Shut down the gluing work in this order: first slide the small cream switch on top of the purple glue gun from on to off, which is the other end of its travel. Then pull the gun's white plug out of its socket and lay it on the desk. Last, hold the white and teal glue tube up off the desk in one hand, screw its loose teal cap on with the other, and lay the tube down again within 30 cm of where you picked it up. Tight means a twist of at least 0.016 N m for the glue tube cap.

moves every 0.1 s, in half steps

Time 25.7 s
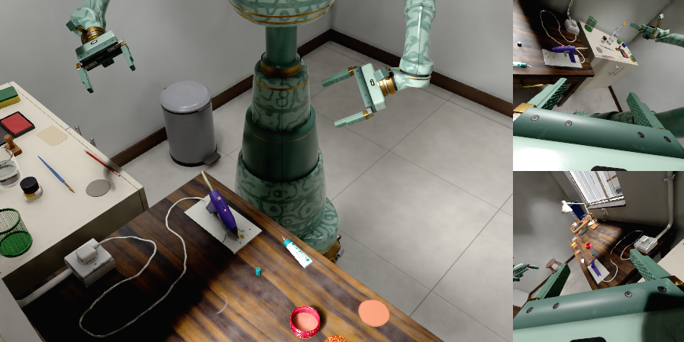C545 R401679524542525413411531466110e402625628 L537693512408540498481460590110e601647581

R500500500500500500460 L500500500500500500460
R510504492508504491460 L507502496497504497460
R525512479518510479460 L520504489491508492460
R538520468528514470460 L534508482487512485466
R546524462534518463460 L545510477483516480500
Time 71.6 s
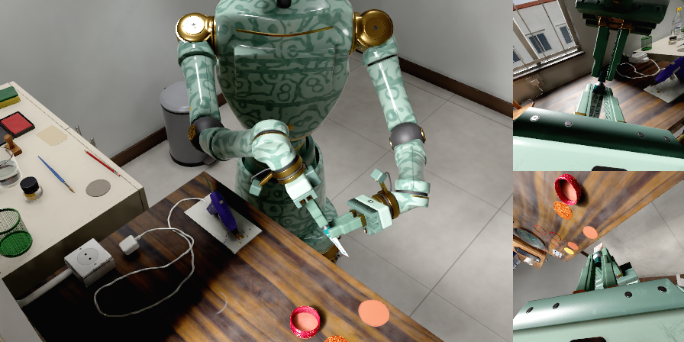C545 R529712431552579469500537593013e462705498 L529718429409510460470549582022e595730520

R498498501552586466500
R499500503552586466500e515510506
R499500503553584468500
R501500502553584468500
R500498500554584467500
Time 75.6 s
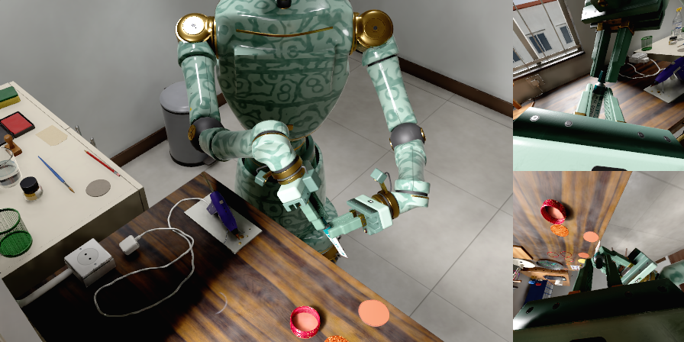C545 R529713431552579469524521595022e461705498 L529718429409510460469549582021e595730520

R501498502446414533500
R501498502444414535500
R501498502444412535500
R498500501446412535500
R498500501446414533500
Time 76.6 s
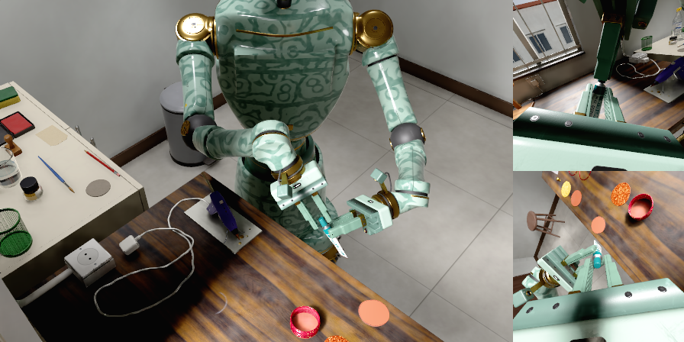C545 R529713431551580469415543469022e457701496 L529718429409510460469549582021e595730520

R501498502446412533500
R501498502446414535500
R501498502456432527500
R498498501479466513500
R498500501495490504500
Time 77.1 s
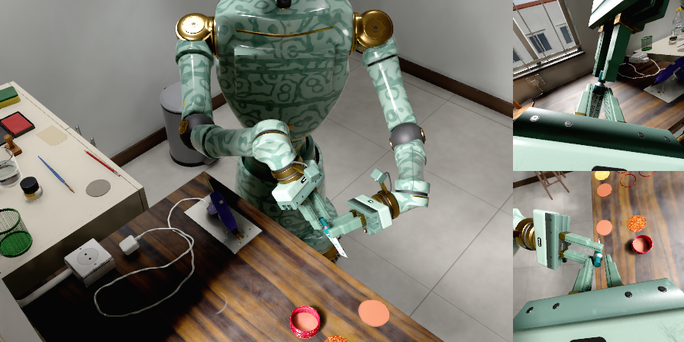C545 R529712431551580469441506419022e456700496 L529718429409510460469549582021e595730520

hold
hold
R501498502500500500497
hold
R501498502500500500497
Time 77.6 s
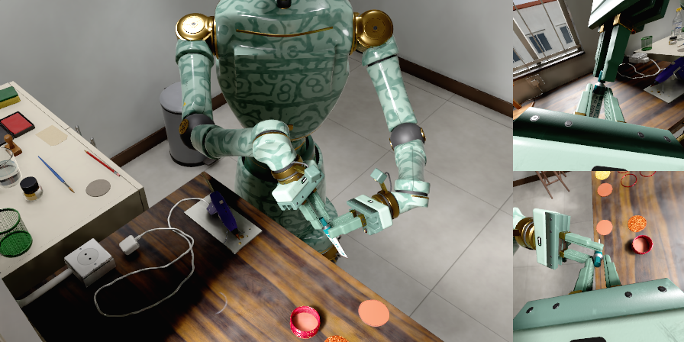C545 R529713431551580469441506419016e456700496 L529718429409510460469549582021e595730520

hold
R500498500500500500497
hold
R498498501499502498497
hold
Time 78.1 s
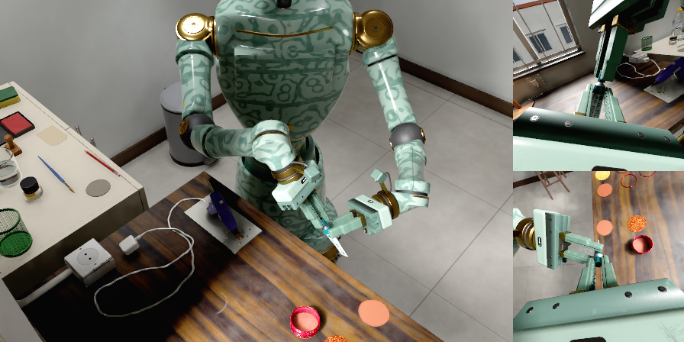C545 R529713431552580469441507420013e456700496 L529718429409510460469549582021e595730520

R499498503510518492500
R501498502532552481496e509504503
R501498502547576472509
R501500502553584468500
R500500500554586465500
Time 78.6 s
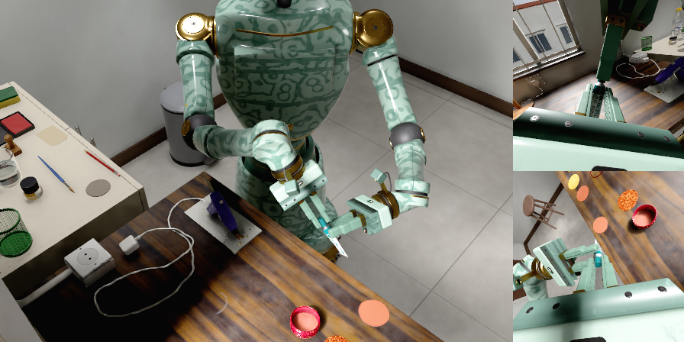C545 R529713431552580469415543470013e457701496 L529718429409510460469549582021e595730520

R498500501554586465500
R498498501553586468500
R501498502553586468500
R501498502554586467500
R501500502554586467500
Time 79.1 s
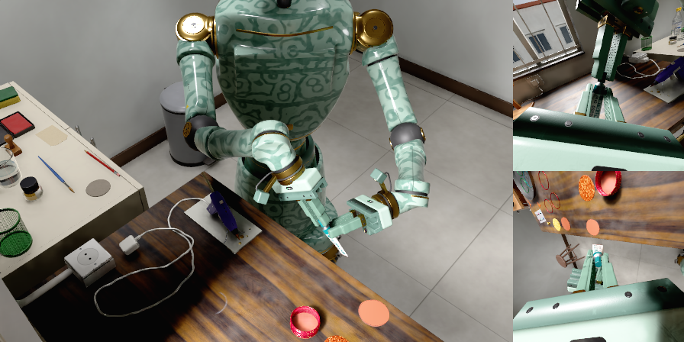C545 R529713431552579469444559558013e458703497 L529718429409510460470549582021e595730520

R498500501554586467500
R499498503554584465500e512510504
R501498502554584465500
R501500502554586467500
R501500502554586467500
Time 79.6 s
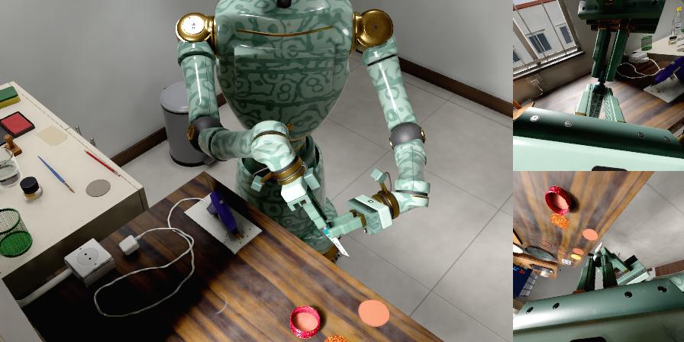C545 R529713431552579469522523595013e461704498 L529718429409510460470549582021e595730520

R499498503553586468500
R499498503553584468500
R501498502554584465500
R501500502554586465500
R501500502554586467500
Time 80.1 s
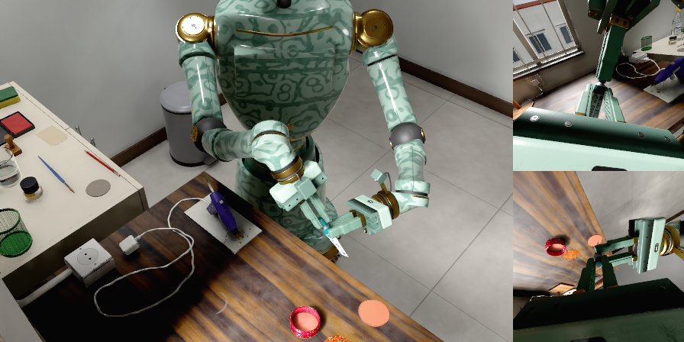C545 R529713431552579468581467549014e463706499 L529718429409510460470549582022e595730520

R501498502554586467500
R500498500552586466500
R498498501552586466500
R499500503554586467500e521508508
R499500503554586467500
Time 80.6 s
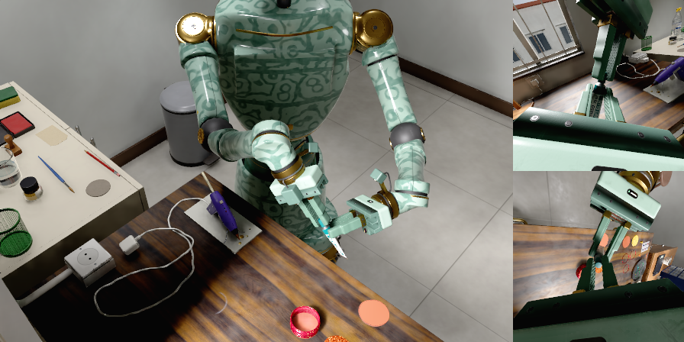C545 R529713431552580468569440461014e467707500 L529718429409510460470549582022e595730520

R501500502554586467500
R498498501542568474500
R498498501521534487500
hold
hold
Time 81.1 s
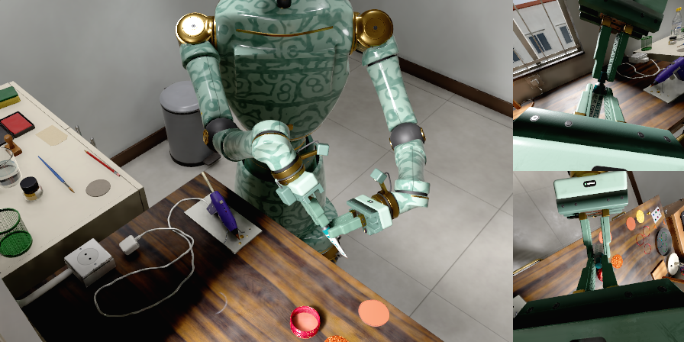C545 R529713431552580468538445425013e470708501 L529718429409510460470549582022e595730520

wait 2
R501500502500500500508
R501500502502502499500
R501500502511516494500
R499498503520530489500
R501498502523536486500
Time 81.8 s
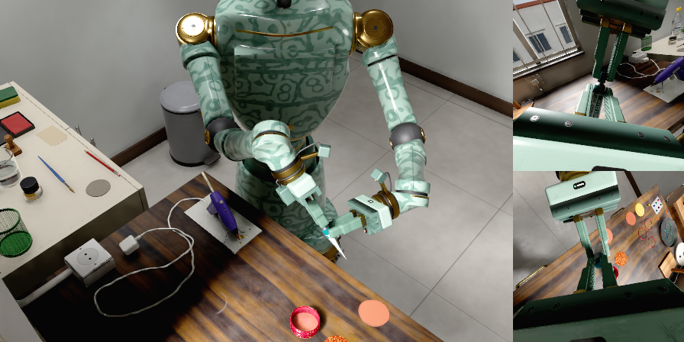C545 R529713431551580468527450418013e471708502 L529718429409510460470549582022e595730520

R501498502523536486500
R501500504523536486500
R501500504521534487500
R501498502514522491500
L500498500500500500509
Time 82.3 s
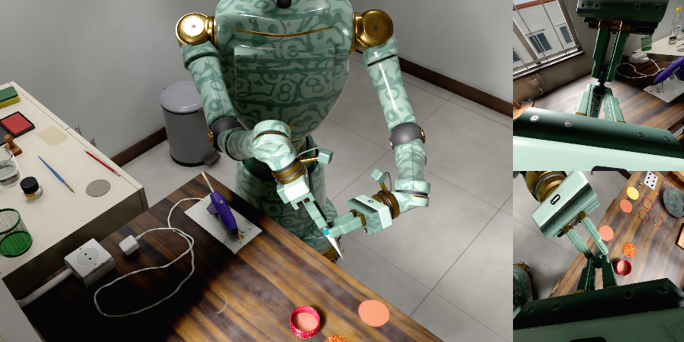C545 R529713431551580468496465406013e473709503 L529718429409510460470549582021e595730520

hold
hold
hold
R499498503500498500522
L498498501498498501509
hold
